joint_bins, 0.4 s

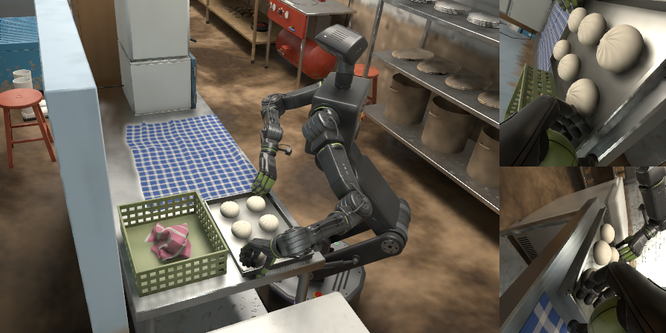R joints 66 -16 -93 97 53 -48 -30, 216 314 826, 40 42 -81, -70 71 2, 29, tips 15 25 124, 21 69 125, 4 69 125, -13 70 122, -27 71 109. L joints 123 138 -95 76 103 -94 -111, 79 683 820, 26 25 -93, -71 71 0, 30, tips 15 -24 124, 21 -69 125, 4 -69 125, -13 -70 122, -28 -72 110. Torso joints 331. Camera -194 1588 1804, 28 -79 -55, -93 -37 7

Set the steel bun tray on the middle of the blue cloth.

128 128 128 128 128 128 128 56 128 132 129 128 125 128 128 124 128 128 123 128 128 124 128 128 128 128 129 128 128 129 57 128 125 128 128 131 128 128 132 128 128 132 128 128 133 128 128
